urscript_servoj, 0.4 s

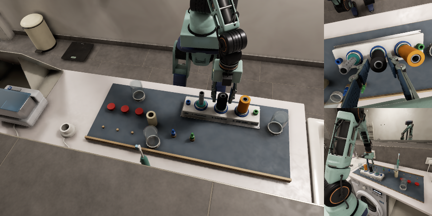R joints 11 24 34 109 -17 51 29, 466 129 130, 1 0 -100, -3 100 0, 50. Torso joints 419. Base. Camera 1085 81 914, -55 -19 -81, -20 97 -9
servoj([0.1934, 0.4266, 0.5898, 1.8982, -0.3031, 0.8952, 0.5129])
rq_move(162)
set_torso([0.419])
set_base([0.000, 0.000, 0.0000])

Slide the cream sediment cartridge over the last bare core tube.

servoj([0.2340, 0.3654, 0.6081, 1.8524, -0.2492, 0.9889, 0.4478])
rq_move(153)
